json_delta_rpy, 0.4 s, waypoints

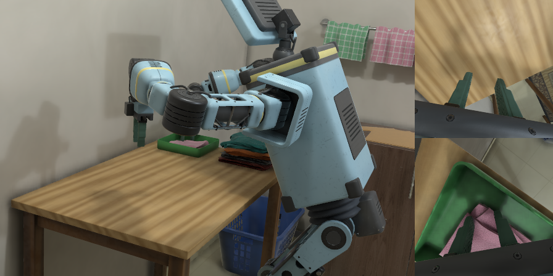R 590 -354 829, 7 6 -100, -71 -70 -9, 34. L 417 367 1012, 0 0 -100, -71 71 0, 39. Base. Camera -375 1755 1461, 37 -89 -26, -91 -40 8

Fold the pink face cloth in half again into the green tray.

{"right": {"position": {"x": 0.0, "y": 0.1, "z": -3.2}, "grip": 0.33}, "left": {"position": {"x": 0.2, "y": -0.1, "z": -0.1}}, "base": {"forward": 0.0, "left": 0.1, "turn_left": 0.0}}
